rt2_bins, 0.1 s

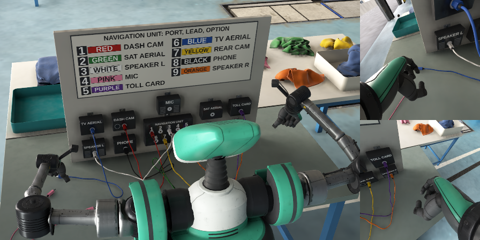R 457 -392 256, 12 40 -91, 62 -75 -25, 9, tips 18 30 106, 17 65 108, 7 43 74, -10 40 66, -22 39 59. L 562 427 70, 7 -31 -95, -97 -25 1, 14, tips 18 -26 107, 17 -67 107, 6 -43 74, -10 -40 66, -21 -39 60. Base. Camera -829 367 1272, 79 -23 -57, -25 -97 3

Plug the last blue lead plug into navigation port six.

0 128 128 128 128 128 128 229 128 128 128 128 128 128 128 128 128 128 128 128 128 128 128 136 127 118 128 128 128 219 128 128 128 128 128 128 128 128 128 128 128 128 128 128 128 128 128 128
